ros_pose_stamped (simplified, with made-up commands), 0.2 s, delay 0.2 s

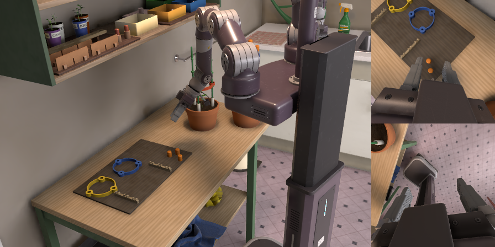R 131 -406 401, 0 0 -100, -58 -82 0, 94. L 465 142 189, 29 57 -77, 75 -63 -18, 42. Base. Camera -712 1148 977, 65 -59 -47, -69 -72 -6
right_pose: {position: {x: 0.1307, y: -0.4059, z: 0.4009}, orientation: {x: -0.953, y: 0.304, z: 0.002, w: 0.000}}
right_gripper: {position: 0.0940}
left_pose: {position: {x: 0.4649, y: 0.1419, z: 0.1888}, orientation: {x: -0.866, y: -0.369, z: -0.259, w: 0.217}}
left_gripper: {position: 0.0425}
base: {forward: 0.0000, left: 0.0000, turn_left: 0.000}

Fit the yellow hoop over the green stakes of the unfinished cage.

left_pose: {position: {x: 0.4663, y: 0.2406, z: 0.1574}, orientation: {x: -0.812, y: -0.475, z: -0.230, w: 0.250}}
